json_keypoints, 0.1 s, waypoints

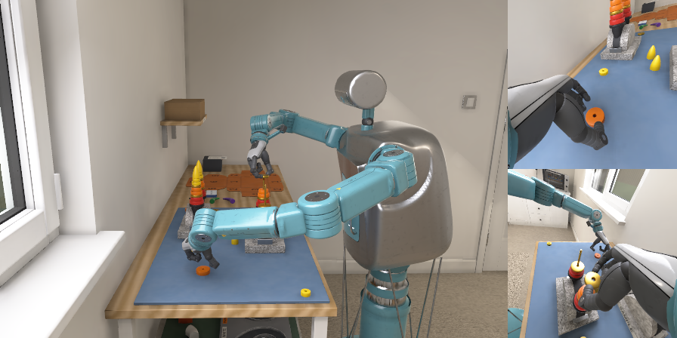R 440 -41 225, -33 26 -91, 63 78 0, 17, tips 17 24 106, 18 67 108, 6 44 66. L 626 218 38, -27 -33 -91, -78 63 0, 33, tips 15 -14 109, 15 -79 110, 6 -43 74. Base. Camera 514 1286 573, -3 -97 -23, -100 2 1
{"right": {"points": [479.0, -72.3, 334.2, 428.1, -55.0, 225.4, 451.1, -26.4, 225.4], "thumb": [16.6, 23.8, 106.1], "index": [17.7, 67.4, 107.8], "middle": [6.3, 43.8, 65.6]}, "left": {"points": [658.0, 257.1, 146.3, 605.4, 234.2, 37.6, 646.4, 201.3, 37.5], "thumb": [15.4, -13.8, 108.6], "index": [15.5, -79.3, 109.5], "middle": [6.2, -43.5, 74.1]}, "base": [0.0, 0.0, 0.000]}

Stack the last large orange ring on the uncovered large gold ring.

{"right": {"points": [479.0, -72.1, 325.7, 428.6, -54.2, 216.9, 450.5, -26.8, 216.9], "thumb": [16.3, 24.6, 105.5], "index": [17.1, 64.6, 106.8], "middle": [6.3, 43.8, 65.7]}, "left": {"points": [659.6, 257.0, 142.4, 606.5, 234.4, 34.0, 647.4, 201.0, 33.7], "thumb": [15.4, -13.7, 108.7], "index": [15.4, -79.4, 109.6], "middle": [6.2, -43.5, 74.2]}, "base": [-0.2, -0.4, 0.000]}
